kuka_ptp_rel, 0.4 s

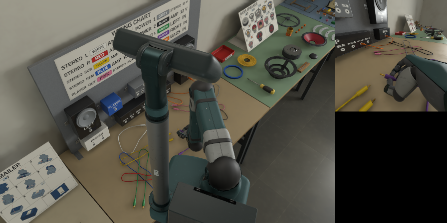R joints -29 77 111 -62 55, 484 277 20, 14 64 -76, 98 -21 0, 0, tips 18 34 106, 19 56 108, 6 43 66. Torso joints 803. Base. Camera -412 12 1326, 60 23 -77, 36 -93 0

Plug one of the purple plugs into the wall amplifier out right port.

PTP_REL {A1 0.07, A2 -3.91, A3 3.36, A4 0.55, A5 -0.04}
GRIP(0.0)
SET_middle({middle_x 0.1, middle_y 1.0, middle_z -2.8})
